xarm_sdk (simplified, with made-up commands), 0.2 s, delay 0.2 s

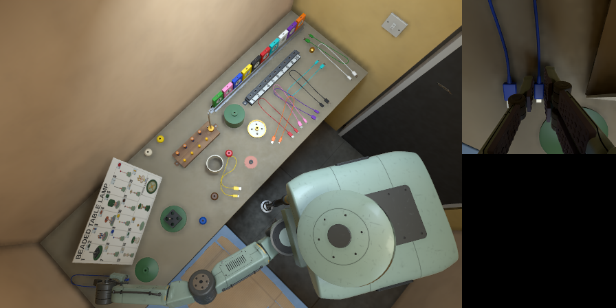R 940 28 19, 8 -3 -100, -41 -91 0, 12. Base. Camera 431 -101 1440, -7 -22 -97, -97 24 1
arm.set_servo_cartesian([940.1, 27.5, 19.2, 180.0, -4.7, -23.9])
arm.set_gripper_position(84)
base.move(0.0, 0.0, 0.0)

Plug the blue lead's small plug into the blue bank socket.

arm.set_servo_cartesian([939.1, 29.5, 62.6, 180.8, -4.5, -31.1])
arm.set_gripper_position(49)
